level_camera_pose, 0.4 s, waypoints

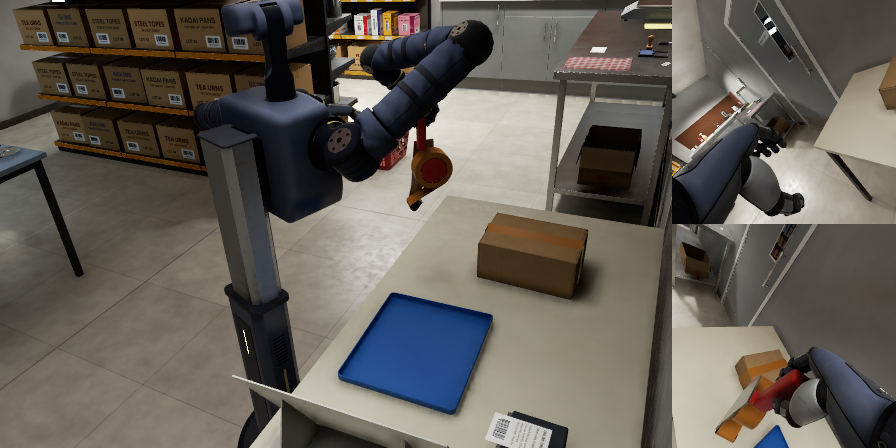R 184 533 1465, 9 100 1, 99 -9 13, 16, tips 14 31 124, 22 62 125, 5 62 125, -10 43 56, -22 41 51. L -4 673 1787, 32 94 14, -86 34 -39, 70, tips 15 -5 124, 21 -90 125, 4 -90 125, -13 -90 122, -28 -92 108. Base. Camera 1786, -4 49 87, 100 9 0
R546633616509600501599491513016t500500500i500500500m500500500r500500500l500500500 L499668697532594514414534461070t500500500i500500500m500500500r500500500l500500500 B500500500

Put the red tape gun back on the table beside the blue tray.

R546633616509600501599491513001t503531487i498483493m500483491l501499501 L500668696532594514415535461070t501499501r500501500 B535496379
